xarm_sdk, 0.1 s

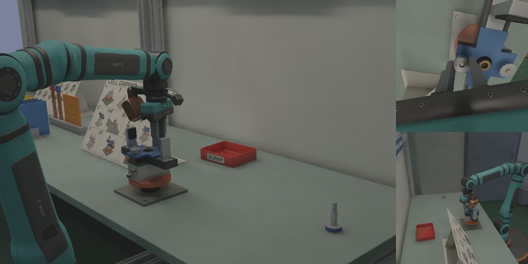R 458 121 154, 0 0 -100, -92 -38 0, 27. Camera -416 -1111 584, 62 74 -26, 76 -65 -4
arm.set_servo_cartesian([458.1, 121.1, 153.9, 180.0, 0.0, -67.4])
arm.set_gripper_position(208)

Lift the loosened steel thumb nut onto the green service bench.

arm.set_servo_cartesian([458.4, 120.0, 155.9, 179.9, 0.0, -36.9])
arm.set_gripper_position(0)
